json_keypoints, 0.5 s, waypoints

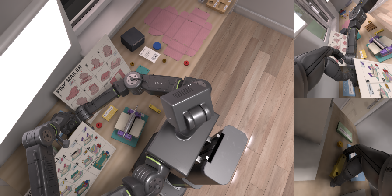R 554 199 19, 13 -7 -99, 45 89 0, 81, tips 13 -10 103, 20 89 104, 5 90 106, -8 34 56, -18 33 50. L 462 207 324, 0 0 -100, -35 94 1, 40, tips 12 -13 104, 20 -66 105, 6 -66 105, -8 -34 55, -18 -33 50. Base. Camera 83 235 1178, 19 -33 -92, -84 -54 2
{"right": {"points": [538.9, 206.9, 138.0, 531.0, 154.1, 19.4, 576.8, 243.7, 19.1], "thumb": [12.5, -10.4, 102.9], "index": [19.6, 88.8, 104.0], "middle": [4.9, 89.8, 105.5], "ring": [-8.4, 33.5, 55.6], "little": [-18.1, 32.7, 49.7]}, "left": {"points": [462.5, 206.7, 444.5, 451.5, 235.4, 324.6, 472.8, 179.2, 324.3], "thumb": [12.4, -13.2, 104.2], "index": [20.3, -65.8, 105.2], "middle": [5.5, -65.8, 105.1], "ring": [-8.2, -33.9, 55.3], "little": [-17.8, -32.7, 50.1]}, "base": [0.0, 0.0, 0.000]}

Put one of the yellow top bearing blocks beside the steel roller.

{"right": {"points": [538.1, 207.5, 131.9, 532.1, 155.4, 13.5, 575.6, 242.4, 12.9], "thumb": [12.5, -1.4, 104.9], "index": [19.6, 80.8, 106.0], "middle": [4.9, 86.8, 105.5], "ring": [-8.4, 33.6, 55.6], "little": [-17.9, 32.6, 49.5]}, "left": {"points": [462.0, 206.1, 444.4, 451.1, 234.6, 324.6, 472.2, 178.7, 324.3], "thumb": [12.8, -12.5, 104.2], "index": [20.3, -65.9, 105.2], "middle": [5.5, -65.9, 105.1], "ring": [-8.2, -34.0, 55.1], "little": [-17.6, -32.7, 50.3]}, "base": [0.3, 0.3, 0.000]}
